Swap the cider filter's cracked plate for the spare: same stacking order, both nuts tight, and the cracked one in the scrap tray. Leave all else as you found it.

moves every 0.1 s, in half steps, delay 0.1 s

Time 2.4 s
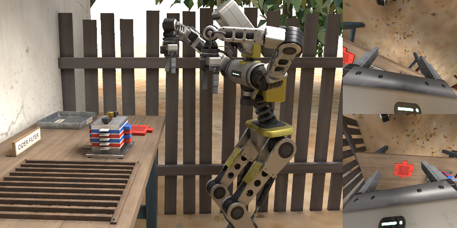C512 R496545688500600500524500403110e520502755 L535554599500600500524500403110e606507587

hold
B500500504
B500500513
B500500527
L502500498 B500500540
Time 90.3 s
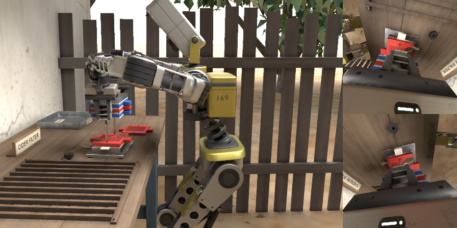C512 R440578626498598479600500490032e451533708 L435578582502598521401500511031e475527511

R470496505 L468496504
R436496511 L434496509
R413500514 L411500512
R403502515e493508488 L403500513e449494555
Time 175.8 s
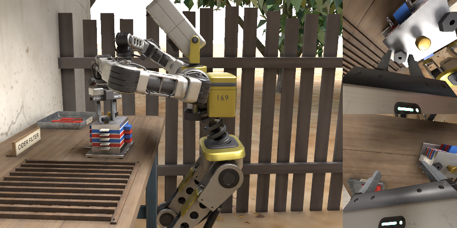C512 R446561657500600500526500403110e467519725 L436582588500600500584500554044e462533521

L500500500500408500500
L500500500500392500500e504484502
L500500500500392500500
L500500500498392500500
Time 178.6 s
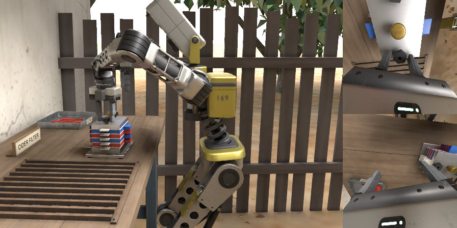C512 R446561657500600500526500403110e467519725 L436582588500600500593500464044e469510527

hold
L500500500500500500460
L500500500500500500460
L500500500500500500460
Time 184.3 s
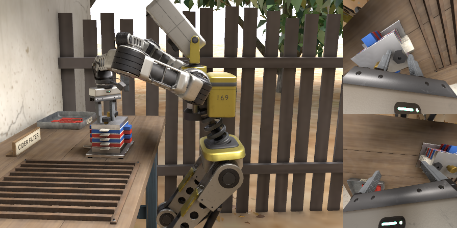C512 R446561657500600500526500403110e467519725 L436582588500600500433500426044e466520523

L500498500500392500500
L500500500500392500500
L500500500500392500500e506478508
L500500500500394500500
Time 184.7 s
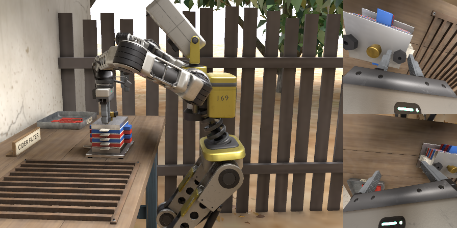C512 R446561657500600500526500403110e467519725 L436582588500600500509500400044e467517524

L500500500500394500500
L500500500500392500500e508476510
L500500500500400500500
L500500500500438500500
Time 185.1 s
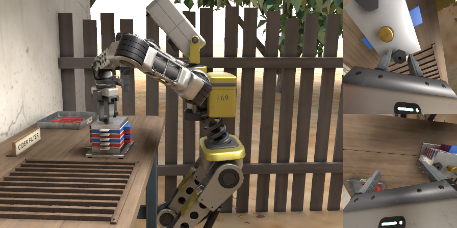C512 R445561657500600500526500403110e467519725 L436582588500600500578500438044e468512526

L500500500500478500500
hold
hold
L500500500500502500460
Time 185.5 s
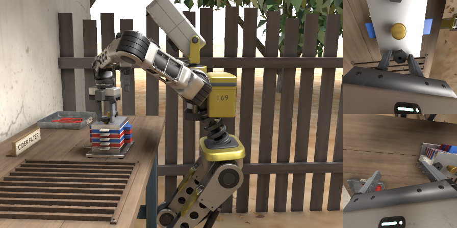C512 R446561657500600500526500403110e467519725 L436582588500600500593500462044e469510527

L500500500500500500460
L500500500500500500460
L500500500500500500490
L500500500500508500490
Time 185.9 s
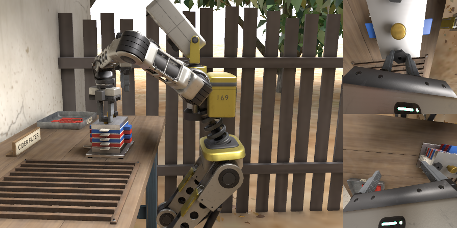C512 R446561657500600500526500403110e467519725 L436582588500600500592500462030e469510527

L500500500500546500490
L500500500500586500500e496516492
L500500500500604500500
L500500500500606500500
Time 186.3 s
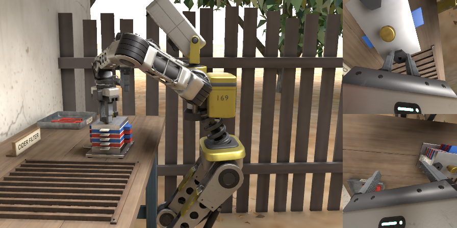C512 R445561657500600500526500403110e467519725 L436582588500600500567500426030e468512526

L500500500500608500500e494518492
L500500500500608500500
L500500500500608500500
L500500500500608500500e496516494
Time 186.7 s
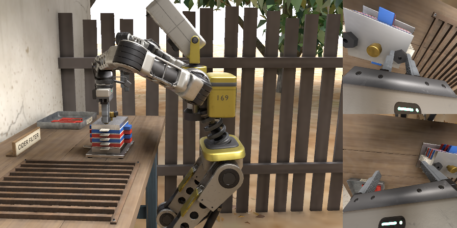C512 R446561657500600500526500403110e467519725 L436582588500600500492500400030e467517524

L500500500500608498500
L500500498500608498500
L500500498500608498500e496514496
L500500498500608498500
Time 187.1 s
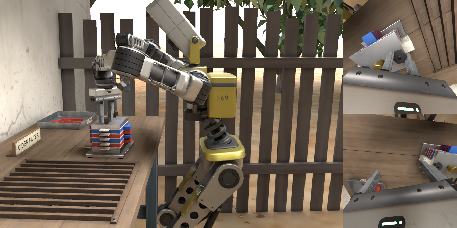C512 R446561657500600500526500403110e467519725 L436582589500600500422500438030e465522523

L500500498500608498500
L500500498500606498500e496512498
L500500498500606498500
L500500498500608498500
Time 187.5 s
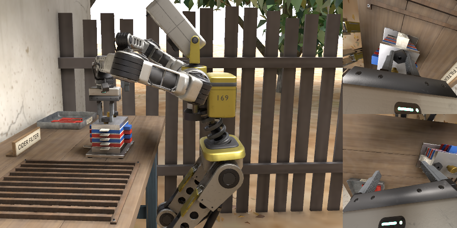C512 R446561657500600500526500403110e467519725 L436583589500600500401500514030e464525522

L500500498500608500500e496514498
L500500498498608500500
L500500498498608500500
L500500498498608500500e496512500
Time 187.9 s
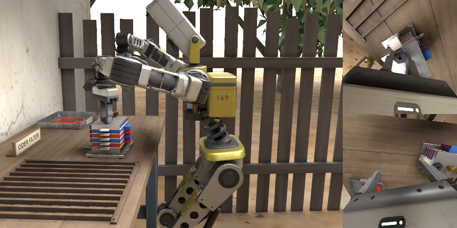C512 R446561657500600500526500403110e467519725 L436583589500600500443500582030e463528522

L500500498498608500500
L498500498498608500500e496508502
L498500498498608500500
L498500498498608500500
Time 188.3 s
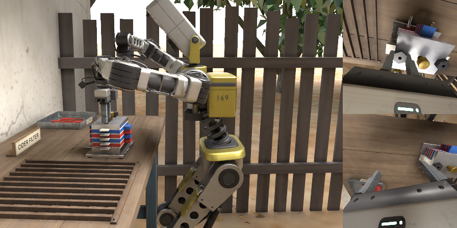C512 R446561657500600500526500403110e467519725 L436583588500600500521500598030e463531521

L500500500498608500500e496508502
L500500500498600500514
L500500500500562500500
L500500500500522500500
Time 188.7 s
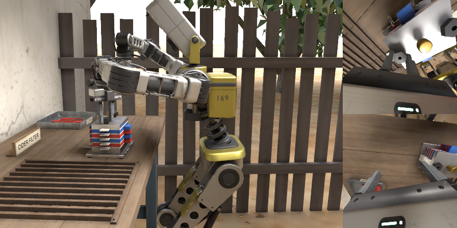C512 R446561657500600500526500403110e467519725 L436583588500600500582500557044e462534521

hold
hold
hold
L500500500498454500500
L500500500498408500500e502486502
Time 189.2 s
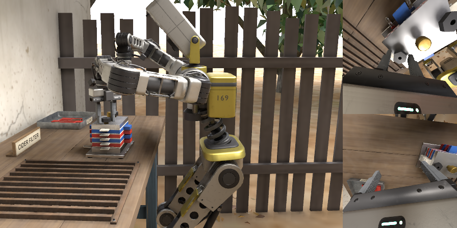C512 R446561657500600500526500403110e467519725 L436583588500600500584500554044e462534521

L500500500500394500500
L500500500500394502500e504486500
L500500500500392500500
L500500500500392500500e504486500
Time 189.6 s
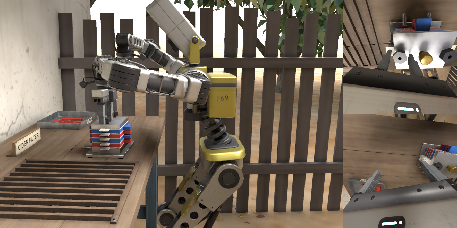C512 R446561657500600500526500403110e467519725 L436583588500600499526501597044e463531522

L500500500500392500500
L500500500500392500500
L500500500500392500500e504484502
L500500500500392500500
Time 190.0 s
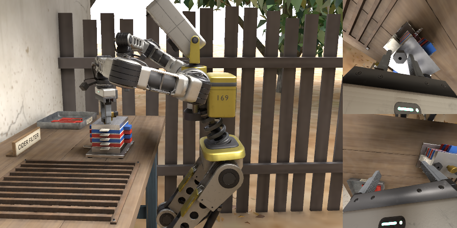C512 R446561657500600500526500403110e467519725 L436583588500600500447500585044e463529522

L500500500500392500500
L500500500500392500500e504484504
L500500500500392500500
L500500500498392500500
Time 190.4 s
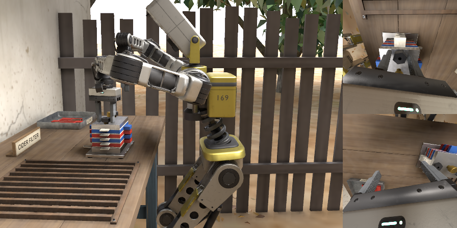C512 R446561657500600500526500403110e467519725 L436583588500600500402500519044e464525522

L500500500500392500500e504482506
L500500500500392500500
L500498500500392500500
L500500500500392500500e506482504
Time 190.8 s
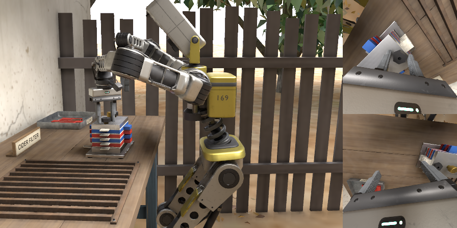C512 R446561657500600500526500403110e467519725 L436583588500600500419500441044e465522523

L500500500500392500500
L500500500500394500500
L500500500500394500500e506478508
L500500500500392500500
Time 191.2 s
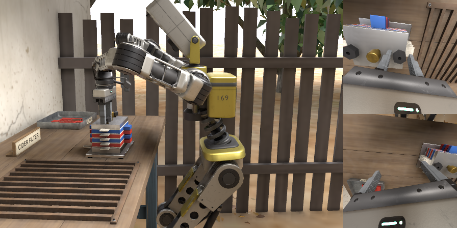C512 R446561657500600500526500403110e467519725 L436583588500600500488500401044e466519524

L500500500500392500500
L500500500500392500500e506478510
L500500500498392500500
L500498502500400502500
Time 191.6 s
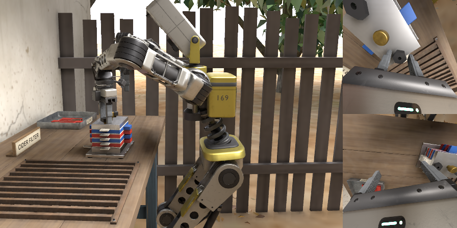C512 R445561657500600500526500403110e467519725 L436583588500600500565500424044e468514525

L500500500500438502500
L500500498500478500500
L500500500
hold
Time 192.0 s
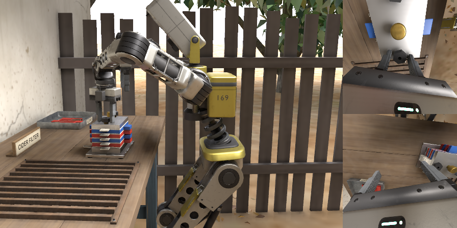C512 R446561657500600500526500403110e467519725 L436583588500600500593500463044e469511527

L500500500500500500460
L500500500500500500460
L500500500500500500460
L500500500500502500490
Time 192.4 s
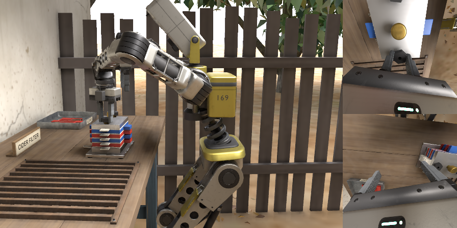C512 R446561657500600500526500403110e467519725 L436583588500600500593500463030e469511527

L500500500500508500490
L500500500500544500490e498506498
L500500500500582500500
L500500500500600500500
